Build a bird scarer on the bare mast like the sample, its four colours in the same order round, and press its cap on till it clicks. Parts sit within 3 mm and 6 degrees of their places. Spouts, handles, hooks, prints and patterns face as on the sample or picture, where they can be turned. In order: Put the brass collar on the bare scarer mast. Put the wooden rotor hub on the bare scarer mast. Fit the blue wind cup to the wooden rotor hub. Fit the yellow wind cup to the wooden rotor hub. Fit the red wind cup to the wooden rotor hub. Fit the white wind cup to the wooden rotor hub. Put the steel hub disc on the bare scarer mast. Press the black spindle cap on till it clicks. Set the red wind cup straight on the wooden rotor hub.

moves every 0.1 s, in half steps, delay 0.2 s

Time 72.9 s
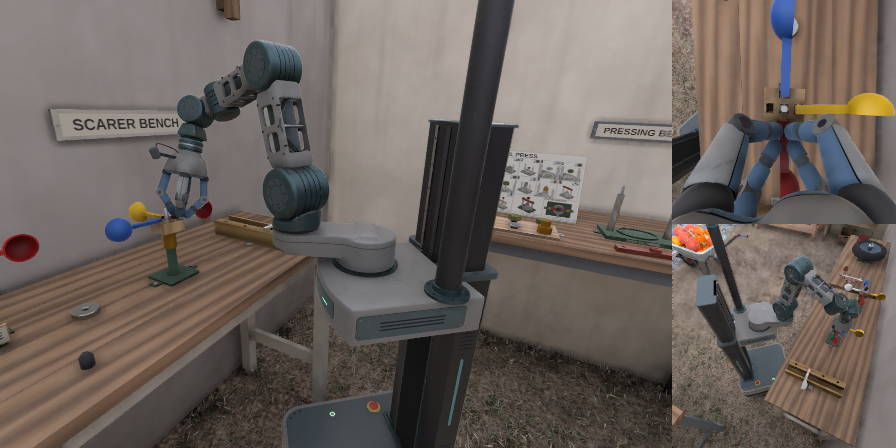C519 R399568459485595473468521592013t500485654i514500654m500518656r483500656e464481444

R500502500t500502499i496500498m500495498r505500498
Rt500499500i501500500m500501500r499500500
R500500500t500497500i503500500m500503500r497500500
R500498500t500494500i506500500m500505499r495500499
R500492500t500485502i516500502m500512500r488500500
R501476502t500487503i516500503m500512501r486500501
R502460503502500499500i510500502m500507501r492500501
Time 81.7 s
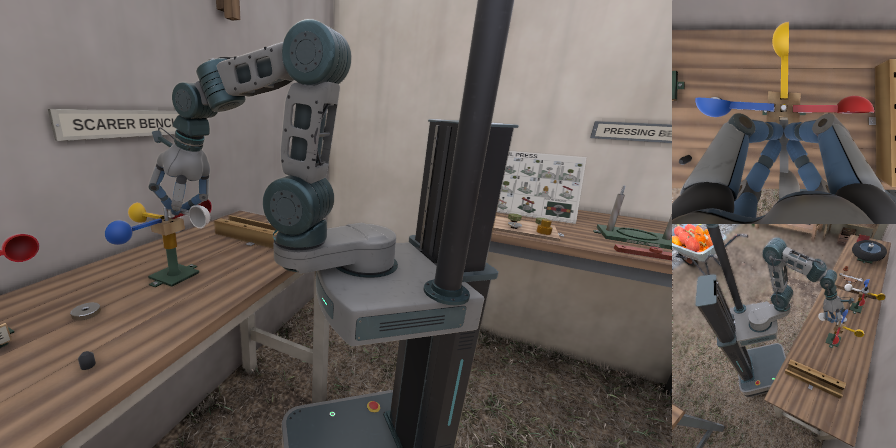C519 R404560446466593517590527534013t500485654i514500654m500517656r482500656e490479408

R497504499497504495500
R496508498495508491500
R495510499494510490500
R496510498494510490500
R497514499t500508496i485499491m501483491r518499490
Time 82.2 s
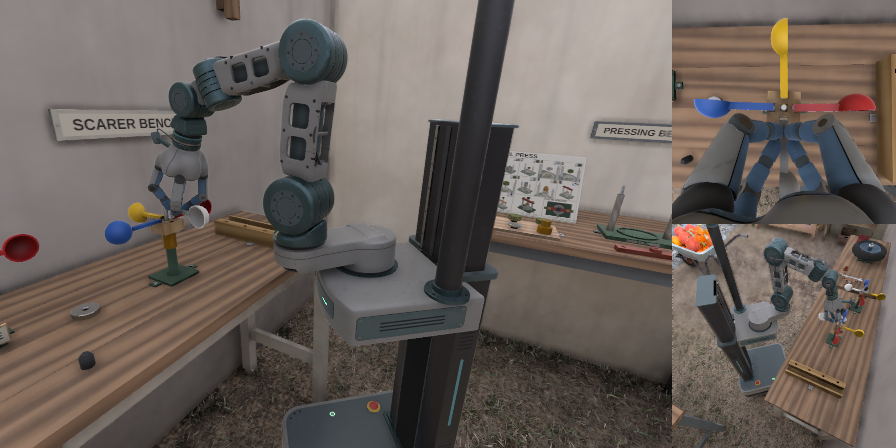C519 R403561445470594516592524530013t500485654i514500654m500517656r482500656e486479410

R498518501
hold
R500504500
hold
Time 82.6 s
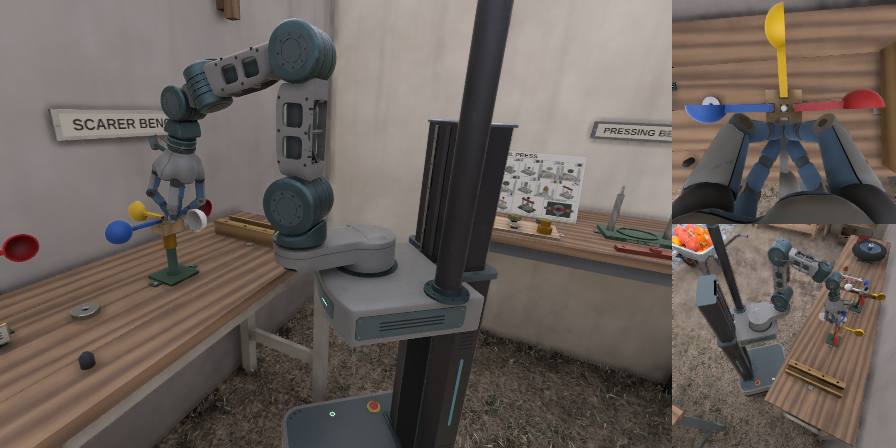C519 R403564445474596515594521526013t500485654i514500654m500518656r482500656e483479411

Ri485499491m501483491r518499490
R500504500i485499491m501483491r518499490
R500510500497500495500i485499491m501483491r518499490
R498514501495500491500i485499491m501483491r518499490
R498518501495500491500i485499491m501483491r518499490
R498520501495500491500i485499491m501483491r518499490
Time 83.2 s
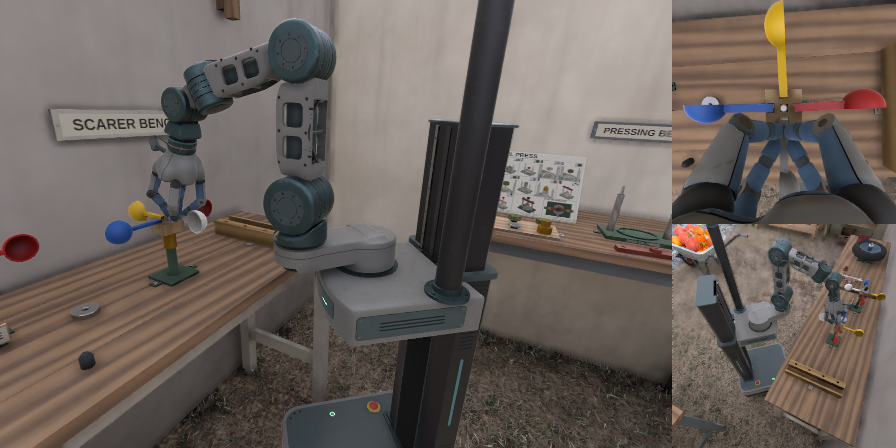C519 R403564445476596514595520526013t500485654i514500654m500518656r482500656e481479412

R500520500496500493500i485499491m501483491r518499490
R500520500496500493500i485499491m501483491r518498490
R500520500i485499491m501483491r518498490
R500522500497500495500i485498491m501483491r518498490
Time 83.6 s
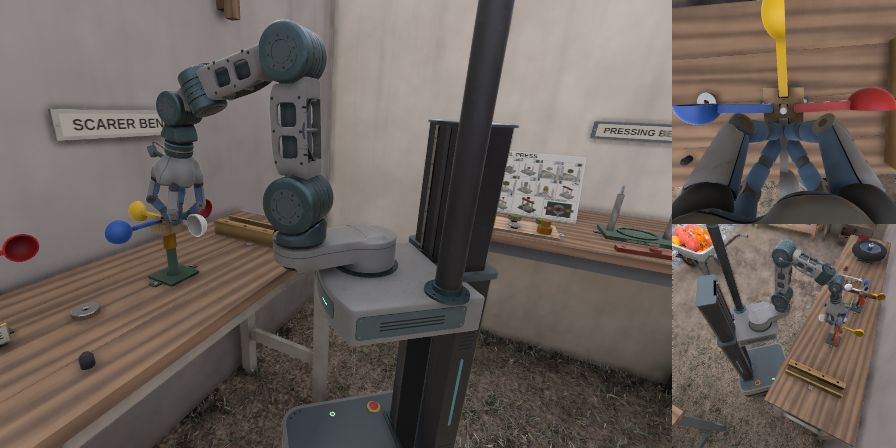C519 R403567445480597511595516525013t500485654i514500654m500518656r482500656e478479414

R498524501i485498491m501483490r518498490
R498526501i486500493m500482490r519500490
R498526501
R498524501499500498500
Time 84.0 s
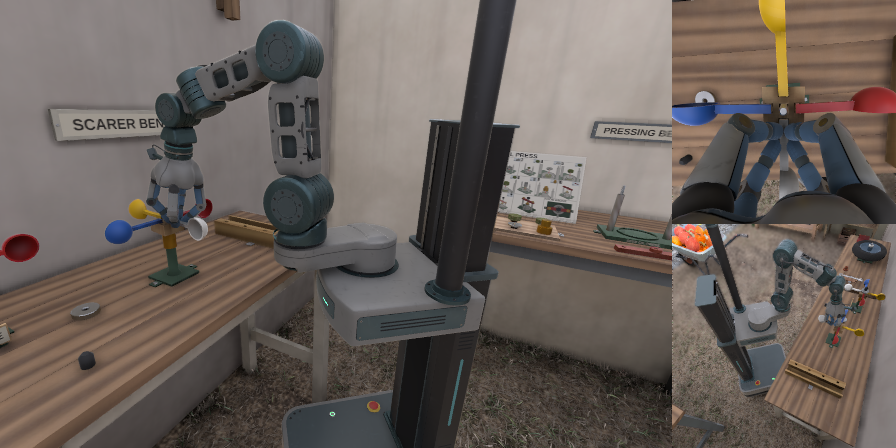C519 R403568445481598510596516525013t500485654i514500653m500517656r482500656e477479414

R500516500503500505500
R503508501507498512500
R502506503505492509500
R502506503501488502500
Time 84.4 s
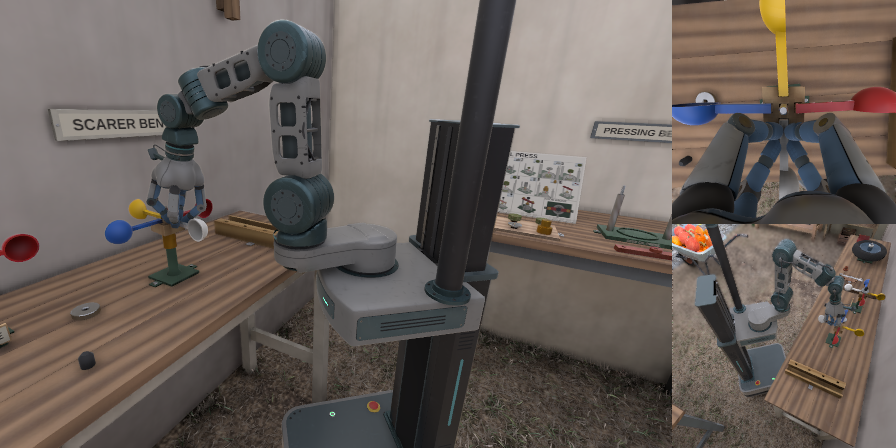C519 R403568445477597512595519525013t500485654i514500654m500517656r482500656e481479412

R500506504499490498500
hold
R500506500
R500506500500500500500
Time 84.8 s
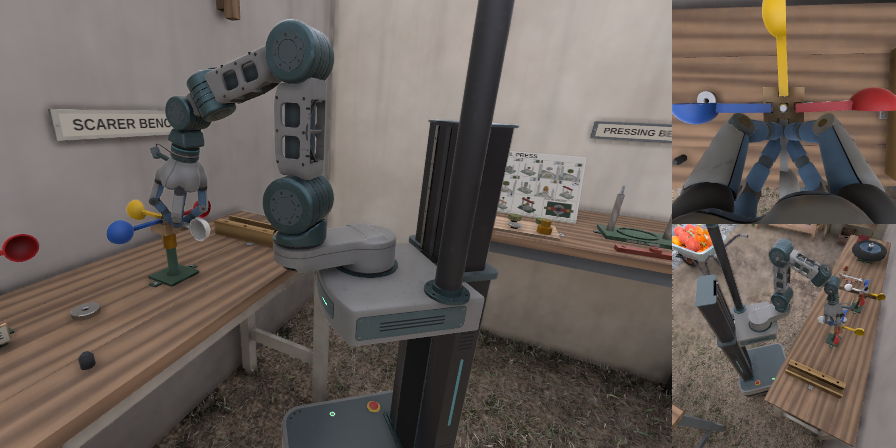C519 R403568446474596512593521532013t500485654i514500654m500517656r482500656e482479412

hold
Rt500506497i489500494m500486493r514500493
R498504501t500502499i496500498m500495498r505500498
R498502501t500499500i501500500m500501500r499500500
Rt500497500i503500500m500503500r497500500
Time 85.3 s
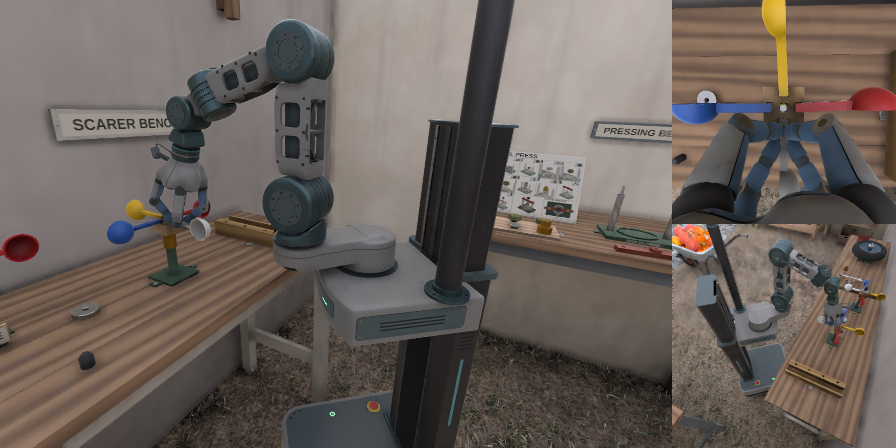C519 R403568446474596512592521531014t500485654i514500654m500518656r482500656e482479412

R500502500t500494500i506500500m500505499r495500499
R500498500t500478502i522500502m500519500r481500500
R500492500t500465502i538500502m500532500r467500499
R500476500t500475502i527500503m500524501r476500501
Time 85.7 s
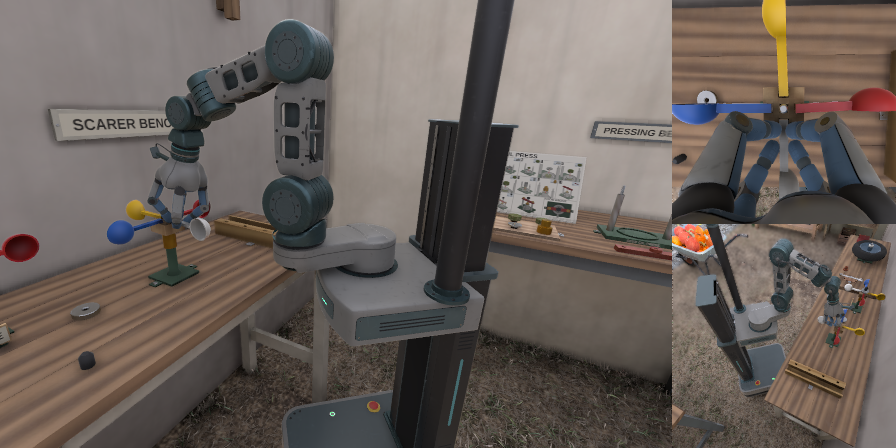C519 R403568446474596512593521531031t500476655i522500654m500525656r474500656e482479412

R499464498502496499500t500489501m500512501r488500501
R496460493503486498500i503500501r498500501
R491460489507476496500
R489462486510468497500
